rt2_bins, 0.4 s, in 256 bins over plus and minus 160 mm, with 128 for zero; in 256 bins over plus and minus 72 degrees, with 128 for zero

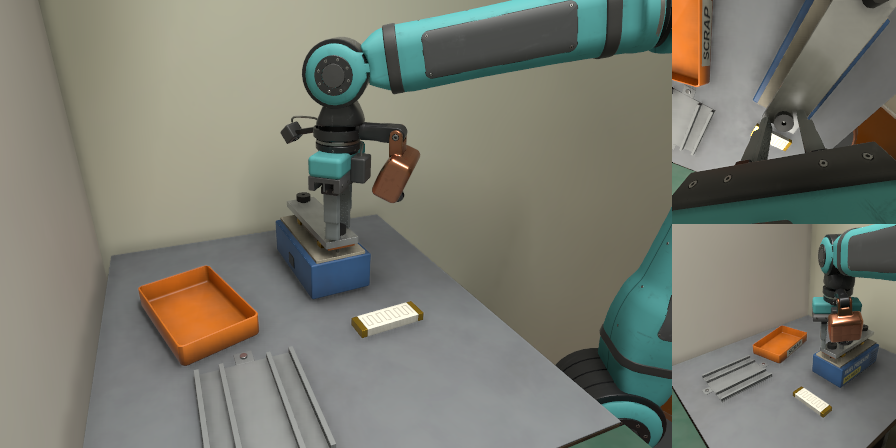R 511 -5 116, 0 0 -100, -23 -97 0, 36. Camera 436 609 402, 12 -90 -42, -99 -13 0

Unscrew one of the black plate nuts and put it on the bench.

0 128 128 129 128 128 55 172
